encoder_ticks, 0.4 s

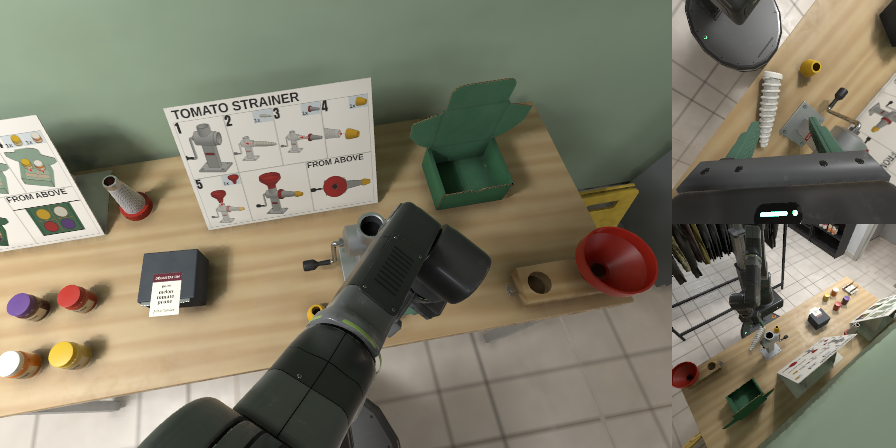R joints 39 19 99 16 66 -2, 345 -240 167, 12 23 -97, 68 69 25, 70. Torso joints 410. Base. Camera 184 -136 844, 42 -4 -90, -16 -99 -3
2492,2269,3170,2231,2794,2026,70,410,0,0,2048

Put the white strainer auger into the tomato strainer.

2425,2309,3245,2110,2641,2258,70,410,0,0,2048
